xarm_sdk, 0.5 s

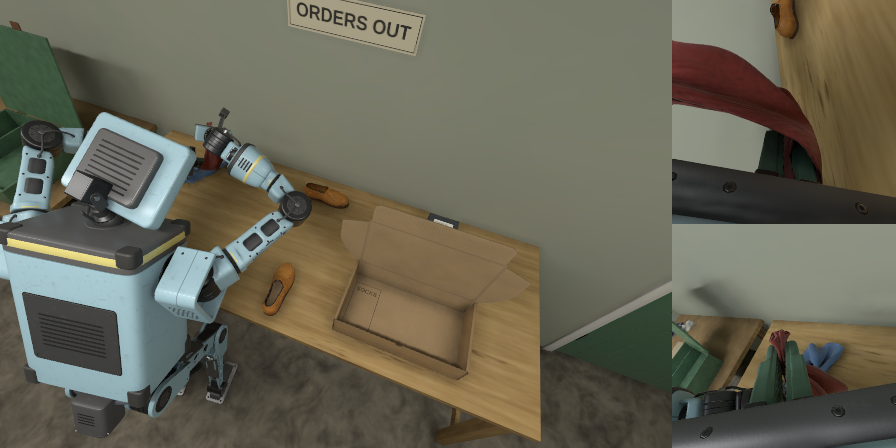R 609 -61 329, 73 56 -39, 43 -82 -38, 6. L 616 -27 146, 43 -82 -37, -23 30 -93, 4. Base. Camera -269 -641 1071, 60 6 -79, 19 -98 6
right.set_servo_cartesian([608.8, -60.7, 328.6, -136.2, -57.1, -11.1])
right.set_gripper_position(46)
left.set_servo_cartesian([616.4, -26.6, 146.4, -112.1, -3.5, -151.0])
left.set_gripper_position(30)
base.move(0.0, 0.0, 0.0)

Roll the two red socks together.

right.set_servo_cartesian([604.8, -54.2, 313.7, -136.0, -57.0, -11.3])
right.set_gripper_position(18)
left.set_servo_cartesian([616.8, -26.1, 145.3, -121.9, 44.5, -175.5])
left.set_gripper_position(2)
